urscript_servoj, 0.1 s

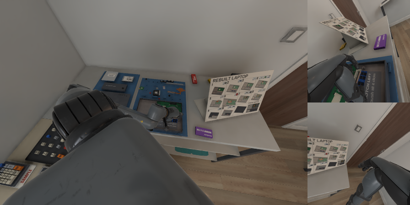R joints 59 74 -26 98 -108 88 -149, 581 -241 430, 0 0 -100, 100 0 0, 96, tips 17 -13 122, 29 106 123, 6 107 125, -18 107 121. L joints -10 65 -47 130 -10 -46 67, 397 190 41, 10 -3 -100, -97 21 -10, 32, tips 17 -13 109, 27 -79 111, 6 -44 75, -13 -40 67. Torso joints 737. Base. Head 48 55. Camera 99 54 662, 39 43 -82, 74 -68 0
servoj([1.0286, 1.2984, -0.4574, 1.7141, -1.8781, 1.5275, -2.5927]) # right
rq_move(0) # right
set_thumb([0.017, -0.013, 0.122]) # right
set_index([0.029, 0.106, 0.123]) # right
set_middle([0.006, 0.107, 0.125]) # right
set_ring([-0.018, 0.107, 0.121]) # right
servoj([-0.1725, 1.1268, -0.8196, 2.2735, -0.1728, -0.8109, 1.1695]) # left
rq_move(171) # left
set_thumb([0.017, -0.013, 0.109]) # left
set_index([0.027, -0.079, 0.111]) # left
set_middle([0.006, -0.044, 0.075]) # left
set_ring([-0.013, -0.040, 0.067]) # left
set_torso([0.737])
set_base([0.000, 0.000, 0.0000])
set_head([0.8291, 0.9545])

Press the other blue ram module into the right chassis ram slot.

servoj([1.0309, 1.2973, -0.4581, 1.7124, -1.8788, 1.5289, -2.5933]) # right
servoj([-0.2095, 0.9828, -0.8092, 2.2561, -0.3105, -1.0088, 1.2995]) # left
rq_move(172) # left
set_thumb([0.016, -0.014, 0.110]) # left
set_ring([-0.013, -0.040, 0.066]) # left
set_torso([0.736])
set_base([0.000, 0.000, -0.0001])
set_head([0.8280, 0.9541])
